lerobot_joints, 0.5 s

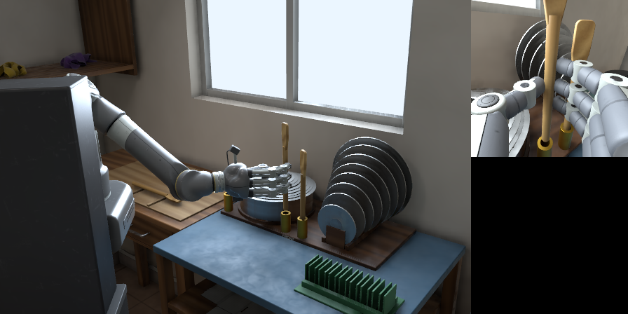R joints -18 81 -49 124 -128 55 -74, 428 -474 197, 18 -98 1, -98 -18 1, 9, tips 0 -17 175, 30 16 178, 0 15 178, -30 15 178. Torso joints 790. Base. Camera -867 -350 721, 94 1 -34, -1 -100 -4
{"j1.pos": -18.4, "j2.pos": 81.0, "j3.pos": -48.9, "j4.pos": 123.8, "j5.pos": -128.1, "j6.pos": 55.1, "j7.pos": -74.4, "grip.pos": 6, "thumb_x.pos": 0.0, "thumb_y.pos": -17.3, "thumb_z.pos": 175.1, "index_x.pos": 30.3, "index_y.pos": 15.5, "index_z.pos": 177.7, "middle_x.pos": 0.0, "middle_y.pos": 15.1, "middle_z.pos": 177.8, "ring_x.pos": -30.3, "ring_y.pos": 14.9, "ring_z.pos": 178.0, "t1.pos": 789.9, "forward.pos": 0.0, "left.pos": 0.0, "turn_left.pos": 0.0}

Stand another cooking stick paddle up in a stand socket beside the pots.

{"j1.pos": -18.0, "j2.pos": 81.8, "j3.pos": -48.2, "j4.pos": 122.9, "j5.pos": -127.6, "j6.pos": 54.9, "j7.pos": -74.7, "grip.pos": 0, "thumb_x.pos": 0.0, "thumb_y.pos": -2.2, "thumb_z.pos": 169.0, "index_x.pos": 30.3, "index_y.pos": 6.8, "index_z.pos": 174.6, "middle_x.pos": 0.0, "middle_y.pos": 5.4, "middle_z.pos": 173.8, "ring_x.pos": -30.3, "ring_y.pos": 5.2, "ring_z.pos": 173.9, "t1.pos": 789.9, "forward.pos": 0.0, "left.pos": 0.0, "turn_left.pos": 0.0}
